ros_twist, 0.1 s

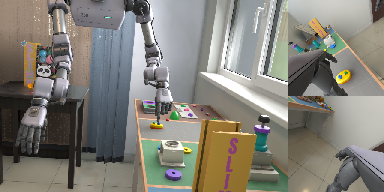R 611 -133 8, 0 0 -100, 100 0 0, 96, tips 15 -12 123, 26 105 124, 5 106 125, -16 106 122, -40 102 103. L 311 348 60, 2 -3 -100, -100 -9 -1, 62, tips 15 6 124, 25 -99 126, 5 -44 75, -11 -40 66, -27 -38 59. Base. Camera 1600 171 450, -97 7 -22, 5 99 10

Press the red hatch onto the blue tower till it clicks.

right_twist: {linear: {x: 0.000, y: 0.000, z: 0.000}, angular: {x: 0.00, y: 0.00, z: 0.00}}
right_gripper: {position: 0.096}
right_thumb: {thumb_x: 0.000, thumb_y: 0.000, thumb_z: 0.000}
right_index: {index_x: 0.000, index_y: 0.000, index_z: 0.000}
right_middle: {middle_x: 0.000, middle_y: 0.000, middle_z: 0.000}
right_ring: {ring_x: 0.000, ring_y: 0.000, ring_z: 0.000}
right_little: {little_x: 0.000, little_y: 0.000, little_z: 0.000}
left_twist: {linear: {x: -0.169, y: 0.103, z: -0.025}, angular: {x: 0.11, y: 0.03, z: 0.20}}
left_gripper: {position: 0.048}
left_thumb: {thumb_x: 0.000, thumb_y: -0.034, thumb_z: -0.023}
left_index: {index_x: -0.004, index_y: 0.033, index_z: -0.014}
left_middle: {middle_x: 0.000, middle_y: 0.000, middle_z: 0.000}
left_ring: {ring_x: 0.000, ring_y: 0.000, ring_z: 0.000}
left_little: {little_x: 0.000, little_y: 0.000, little_z: 0.000}
cmd_vel: {linear: {x: 0.000, y: 0.000}, angular: {z: 0.00}}
